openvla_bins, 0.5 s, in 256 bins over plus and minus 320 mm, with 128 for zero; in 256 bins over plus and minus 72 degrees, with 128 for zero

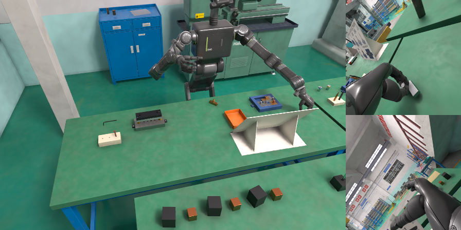R 137 -297 1270, 91 13 -38, -39 52 -76, 96, tips 15 -12 123, 21 106 124, 4 106 125, -13 107 122, -28 104 102. L 906 -27 1590, 1 76 65, -86 -32 39, 3, tips 15 -36 124, 24 -53 126, 5 -56 125, -10 -42 57, -21 -39 54. Base. Camera 1081, -2 -76 -65

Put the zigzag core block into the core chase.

128 128 128 128 128 128 255 128 128 128 128 128 128 128 128 128 128 128 128 128 128 128 128 115 117 128 128 128 0 128 128 128 128 128 128 128 128 128 128 128 128 128 128 128 128 128 128
